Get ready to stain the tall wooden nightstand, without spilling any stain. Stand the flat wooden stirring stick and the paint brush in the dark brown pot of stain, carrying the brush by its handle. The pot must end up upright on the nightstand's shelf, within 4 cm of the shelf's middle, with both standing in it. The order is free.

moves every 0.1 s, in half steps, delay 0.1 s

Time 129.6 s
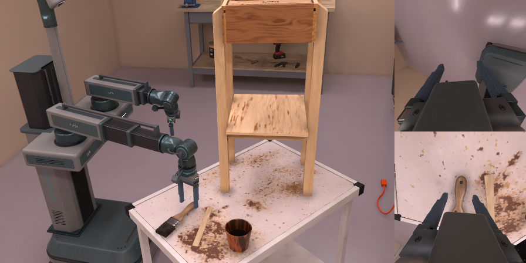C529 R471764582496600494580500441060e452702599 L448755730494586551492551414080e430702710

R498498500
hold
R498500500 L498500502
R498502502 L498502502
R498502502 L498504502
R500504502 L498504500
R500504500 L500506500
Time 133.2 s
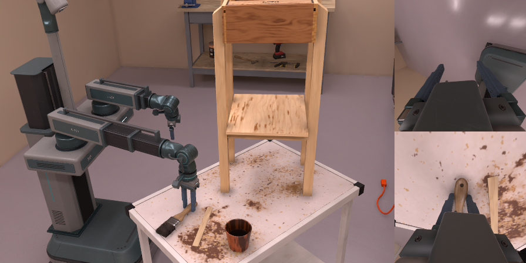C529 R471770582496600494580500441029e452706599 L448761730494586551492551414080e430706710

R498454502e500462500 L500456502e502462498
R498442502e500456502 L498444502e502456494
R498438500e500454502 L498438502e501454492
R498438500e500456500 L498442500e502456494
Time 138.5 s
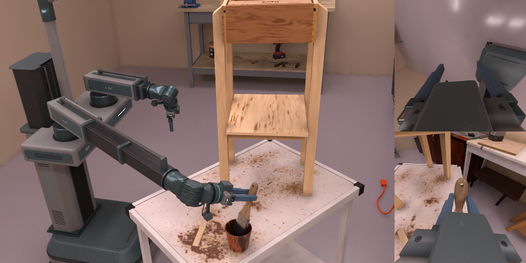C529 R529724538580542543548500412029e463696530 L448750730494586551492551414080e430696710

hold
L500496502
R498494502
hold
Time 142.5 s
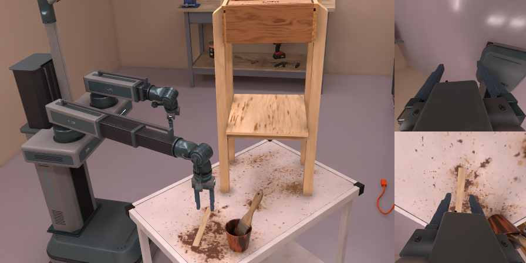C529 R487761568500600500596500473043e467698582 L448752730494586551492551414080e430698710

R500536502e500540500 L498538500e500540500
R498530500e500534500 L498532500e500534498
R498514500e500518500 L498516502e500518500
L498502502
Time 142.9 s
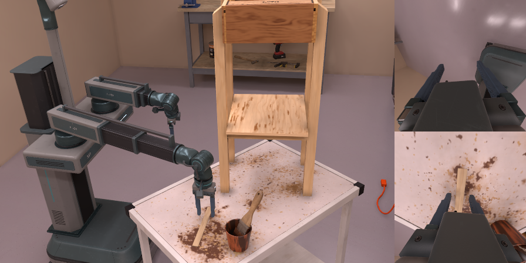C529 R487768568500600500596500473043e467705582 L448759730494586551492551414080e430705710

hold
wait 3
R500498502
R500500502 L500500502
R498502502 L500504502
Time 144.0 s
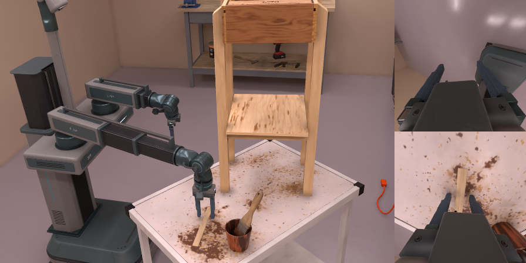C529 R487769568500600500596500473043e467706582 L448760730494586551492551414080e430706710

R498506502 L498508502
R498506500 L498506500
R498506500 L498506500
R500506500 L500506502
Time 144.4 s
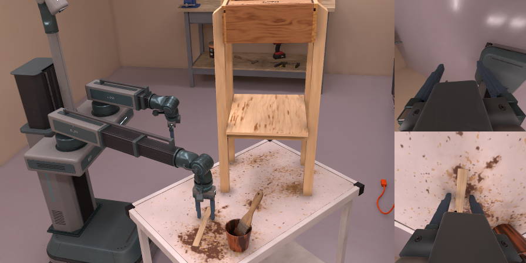C529 R487771568500600500596500473043e467708582 L448762730494586551492551414080e430708710

R500496500e500498500 L500496500e500498500
hold
L500496498
hold
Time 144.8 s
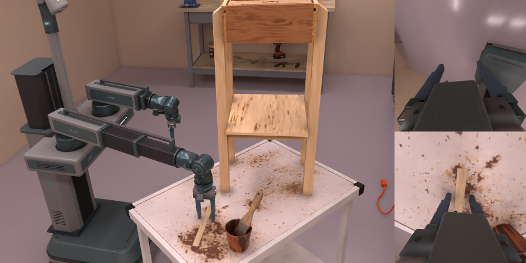C529 R488771567500600500596500473043e467708582 L448762730494586551492551414080e430708710

R498496502
R498496502500500500475
hold
hold
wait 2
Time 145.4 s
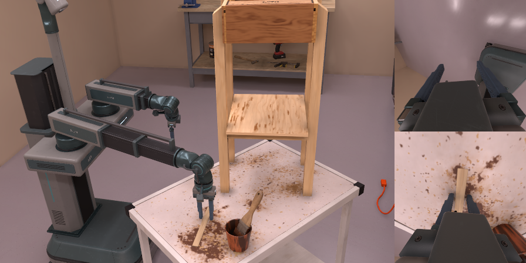C529 R488771568500600500596500473022e467708582 L448762730494586551492551414080e430708710

hold
hold
R498498502500500500496
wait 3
R500492500 L498494500
R500480500e500484500 L498480500e500484498
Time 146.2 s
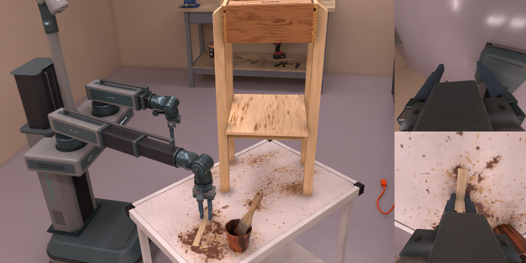C529 R487771568500600500596500473021e467708582 L448762730494586551492551414080e430708710

R498462502e500468500 L500464502e502468498
R498446502e498458500 L500448502e502458496
R498438502e500454500 L498440502e503454492
R500438500e500454500 L498440500e502454494
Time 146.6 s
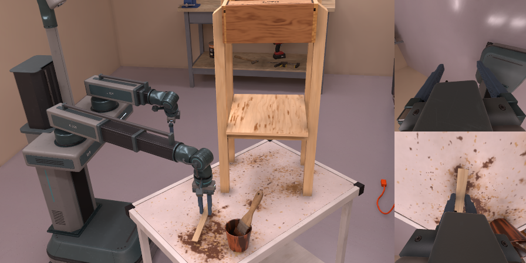C529 R487762568500600500596500473021e467699582 L448753730494585552492552415080e430699709

R500440500e500456500 L500444502e502456496
R498440502e500456500 L500446502e502456500
R498446502e498456500 L498452502e500456504
R498460502e500464500 L498466500e498464506
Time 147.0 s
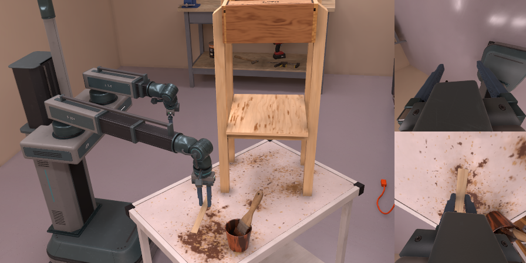C529 R487752568500600500596500473021e467689582 L448743730494585552492552415080e430689709

hold
hold
hold
L498498502
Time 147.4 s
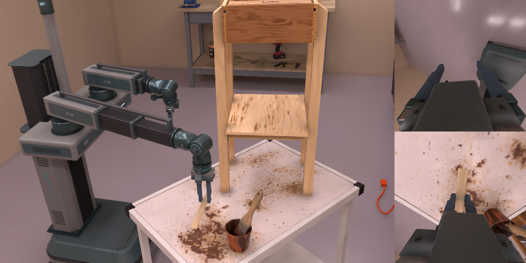C529 R487750568500600500596500473021e467687582 L448741730494586551492551414080e430687710

hold
R500496498502502498500
R505496492509506493500
R507494485517510487500
R510490477523512484500
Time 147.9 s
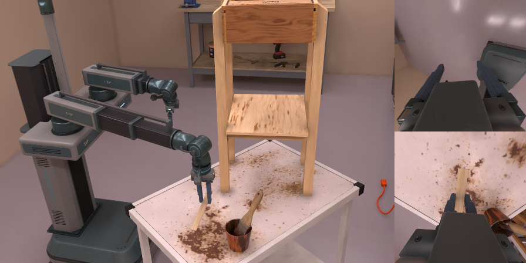C529 R488750566505600507595497469021e465687577 L448741730494586551492551414080e430687710

R512486471528516480500
R515480467528518478500
R515474467528518478500
R517470467528516478500
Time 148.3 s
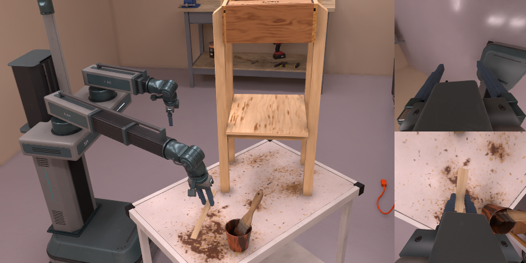C529 R492747559522594525590491456021e459687561 L448741730494586551492551414080e430687710

R517466465526516478500
R515462465528518478500
R515458467528518480500
R516454469528516480500
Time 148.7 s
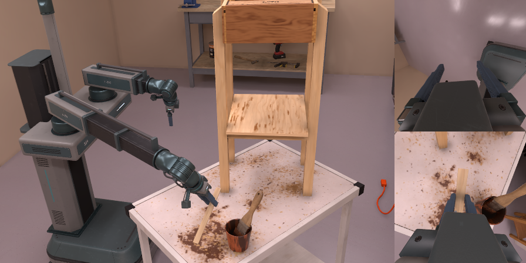C529 R495740551540583539581488443021e453687546 L448741730494586551492551414080e430687710

R516450469528516478500
R518446471528516478500
R520442471528516478500
R522438470530516480500
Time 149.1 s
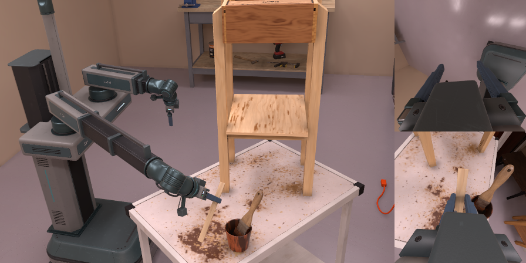C529 R500728544559564550571489430021e448687534 L448741730494586551492551414080e430687710

R526436470530518480500
R534434471528518480500
R546434473528518480500
R566438475525520482500
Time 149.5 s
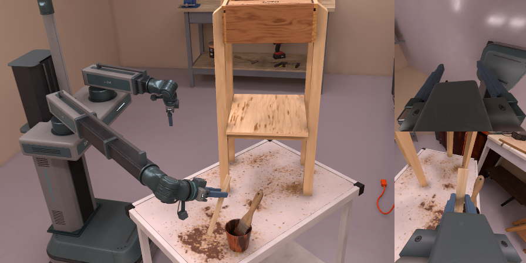C529 R507717538572546553561495421021e448687525 L448741730494586551492551414080e430687710

R578450480519520485500
R575468490513518491500
R554484498506512496500
R526492500
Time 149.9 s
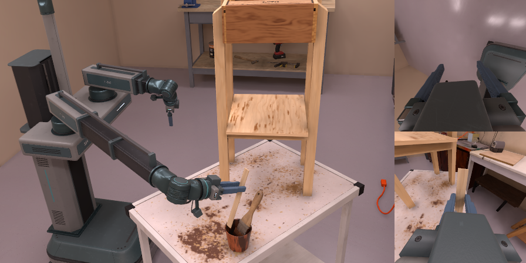C529 R522710535580536548551500414021e456687525 L448741730494586551492551414080e430687710

hold
hold
R498496504
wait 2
R498496504
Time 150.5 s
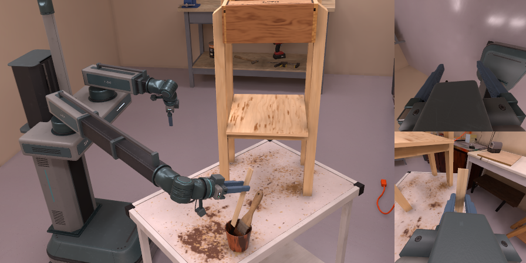C529 R523710535581536547551500414021e457687525 L448741730494586551492551414080e430687710

R498494506
R498494504
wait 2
R498500502 L498502502
R498512502e498516502 L498514502e500516500
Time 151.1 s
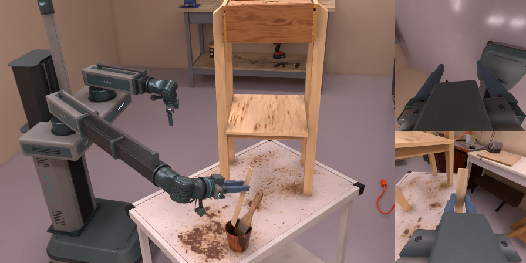C529 R523710535581535547551500414021e457688525 L448741730494586551492551414080e430688710

R498530502e500532502 L500532502e500532500
R500544502e500544504 L500546502e500544502
R500552502e502546504 L500556502e500546506
R498552502e502544504 L498554502e498544506
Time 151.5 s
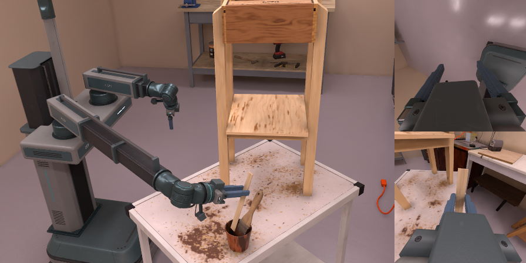C529 R523718535581536547551500414021e457696525 L448749730494586551492550414080e430696711

R498546502e500544504 L498552502e500544502
R498540502e498544502 L498546502e500544498
R500528502e498540502 L500532502e502540494
Re498520502 L500514502e502520494
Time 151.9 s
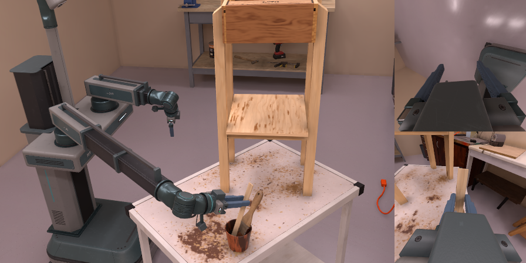C529 R523728535580536547551500414021e457706525 L448759730494586551492550414080e430706710

hold
L498496502
hold
R498496502
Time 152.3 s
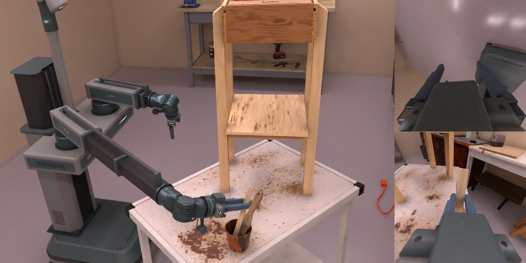C529 R523729535581535547551500414021e457706525 L448760730494586551492551414080e430706710

R500500504498502502500
R510518507493502510500
R515532509491500515515
R512524507493500512500
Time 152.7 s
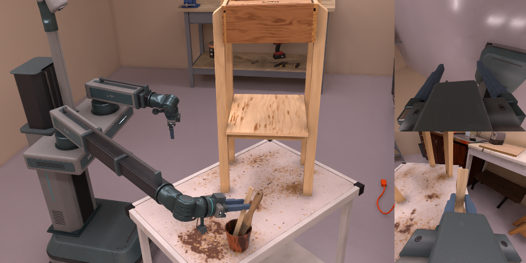C529 R525732536579540546550500413021e460706527 L448760730494586551492551414080e430706710

hold
hold
R494496500
R477498488500506500500
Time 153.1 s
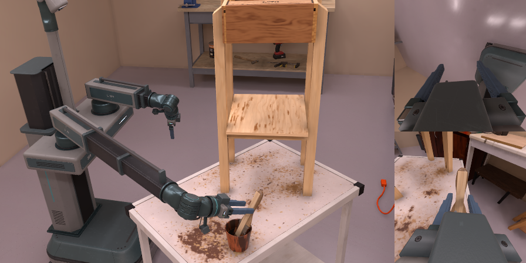C529 R526734536578544545550500413036e460706528 L448760730494586551492551414080e430706710

R462500477502514502500
R464502473504522504500
R476506476504530506486
R485508481505534508500
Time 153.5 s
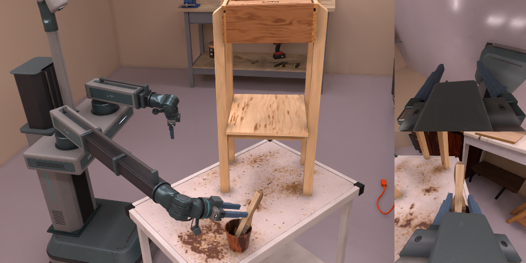C529 R519735531582546536539502408036e452706530 L448760730494586551492551414080e430706710

R487510483505536508500
R491512483505534510500
R491512485503534510500
R493512485503536508500
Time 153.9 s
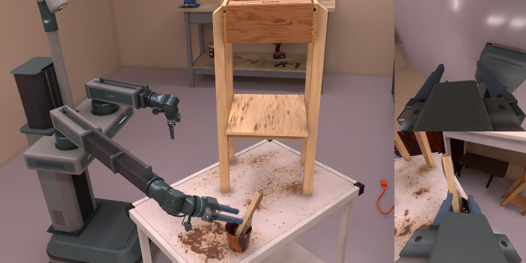C529 R517738527585550516514508401035e448706538 L448760730494586551492551414080e430706710

R491510487503536508500
R491510487503534508500
R491512487503534508500
R493510489504536506500
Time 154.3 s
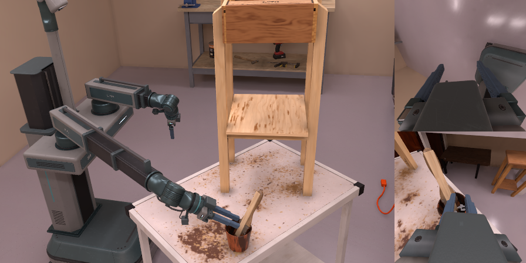C529 R515741524583555495487511401022e447706547 L448760730494586551492551414080e430706710

R491510491504536506500
R489510491504536506500
R488510493504534506500
R490508493502528506500
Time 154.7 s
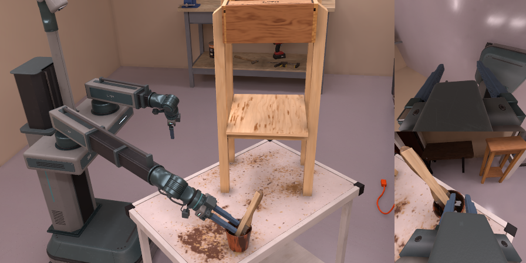C529 R514744521576560476461512409022e449706556 L448760730494586551492551414080e430706710

R492504495502520504500
hold
R496498502500504500500
hold
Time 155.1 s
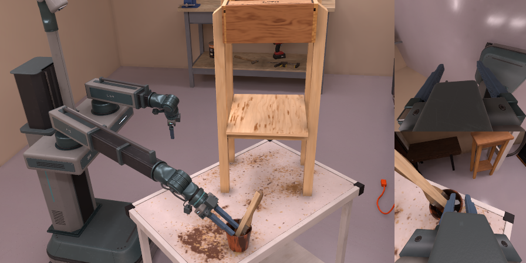C529 R513745520571562467450512414022e450706559 L448760730494586551492551414080e430706710

R500496502500500500500
hold
hold
R498496500
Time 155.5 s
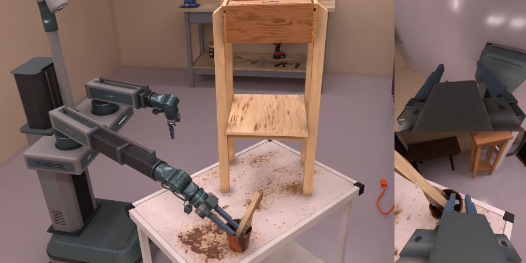C529 R513745520571562467450512414022e450706559 L448760730494586551492551414080e430706710

hold
hold
hold
R498498500
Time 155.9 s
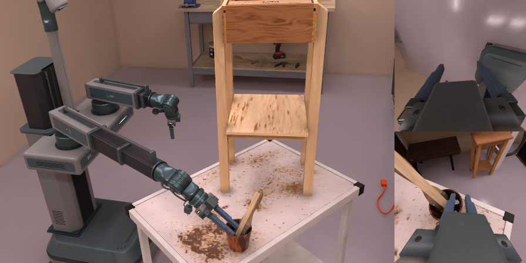C529 R513745520571562467450512414022e450706559 L448760730494586551492551414080e430706710

R500512500505498508500
R502528500509498517500
R502536502512496521500
R500536504514496523500
